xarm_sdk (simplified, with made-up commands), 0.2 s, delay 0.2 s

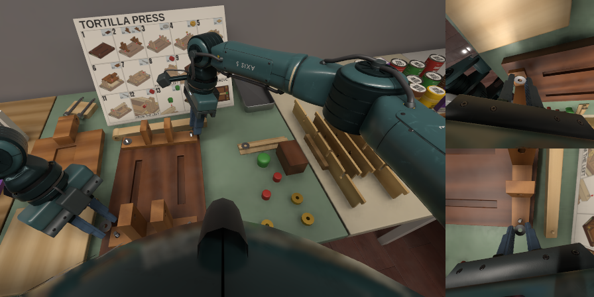R 530 74 77, -8 19 -98, 92 39 0, 23. L 260 233 76, -15 -36 -92, 93 -38 0, 23. Base. Head 0 51. Camera 105 0 504, 63 0 -78, 0 -100 0
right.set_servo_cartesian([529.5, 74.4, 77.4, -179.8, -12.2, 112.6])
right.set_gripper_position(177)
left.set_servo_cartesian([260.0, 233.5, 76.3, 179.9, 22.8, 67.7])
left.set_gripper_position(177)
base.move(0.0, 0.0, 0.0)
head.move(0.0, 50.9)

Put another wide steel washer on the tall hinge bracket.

right.set_servo_cartesian([525.5, 90.2, 72.6, -180.0, -12.7, 112.7])
right.set_gripper_position(0)
left.set_servo_cartesian([250.7, 215.5, 69.2, 179.9, 22.9, 67.7])
left.set_gripper_position(0)
base.move(-0.1, 0.0, 0.0)
